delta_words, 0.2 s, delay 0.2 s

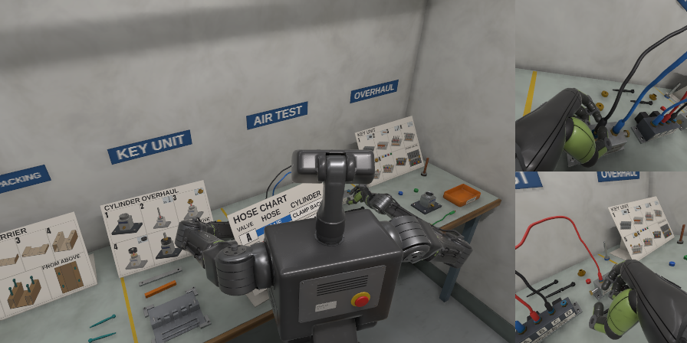R 361 910 1225, -62 65 45, 46 -17 87, 12, tips 17 28 106, 17 66 108, 6 44 74, -10 40 66, -22 39 59. L -5 986 1187, 78 50 37, 41 4 -91, 1, tips 19 -35 106, 19 -57 107, 7 -45 62, -10 -43 56, -22 -42 51. Base. Camera 1055, -2 52 85, 100 5 0

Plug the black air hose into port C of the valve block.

R right 0 open 1t500500500i500500500m500500500r500500499l500500500 L left 2 down 7 near 5 tipaway 0 close 1t501479487i504519486m500500500r500500500l500500500 B500500500
